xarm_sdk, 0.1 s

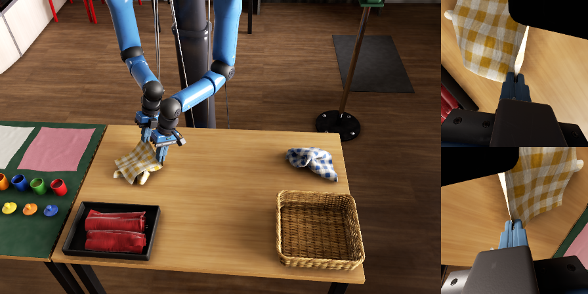R 385 -76 63, 25 -23 -94, 69 -64 34, 3. L 473 20 62, 25 -23 -94, -69 64 -34, 4. Base. Camera 1403 511 1156, -67 -18 -72, -22 97 -3
right.set_servo_cartesian([385.2, -75.7, 62.7, 160.1, -0.2, 47.3])
right.set_gripper_position(23)
left.set_servo_cartesian([473.2, 20.5, 62.4, -160.3, -0.1, -132.5])
left.set_gripper_position(37)
base.move(0.0, 0.0, 0.0)

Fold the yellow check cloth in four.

right.set_servo_cartesian([373.7, -65.7, 47.6, 161.6, -0.3, 47.3])
right.set_gripper_position(15)
left.set_servo_cartesian([460.5, 31.5, 47.2, -161.4, 0.3, -132.5])
left.set_gripper_position(14)
base.move(0.0, -0.1, 0.0)
